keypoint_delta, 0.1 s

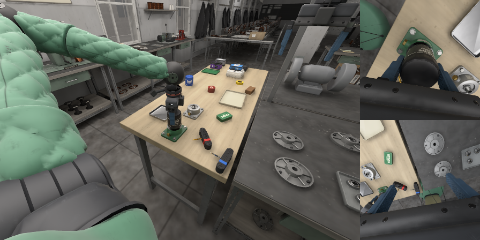R 394 100 470, 0 100 0, 79 0 -62, 110. L -29 388 514, -1 100 0, 16 0 99, 68. Base. Camera 482, 0 62 79, 100 0 0

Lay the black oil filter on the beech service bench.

R500500500 L500499500500500490503500510 B500500500
